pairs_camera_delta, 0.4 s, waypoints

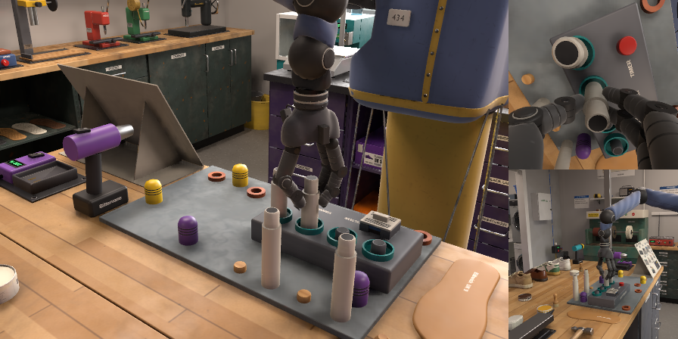R 104 51 939, 3 91 41, 88 -21 41, 21, tips 0 -22 175, 15 21 177, -15 21 177. Base. Camera 1428, 0 -92 -39

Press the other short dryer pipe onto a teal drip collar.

position x=+0 y=+6 z=+3 rotation rx=+0.0 ry=-0.2 rz=+0.6 grip=-15 thumb thumb_x=+0 thumb_y=+26 thumb_z=-12 index index_x=+0 index_y=-21 index_z=-8 middle middle_x=+0 middle_y=-22 middle_z=-8 | base forward=+0 left=+0 turn_left=+0.0
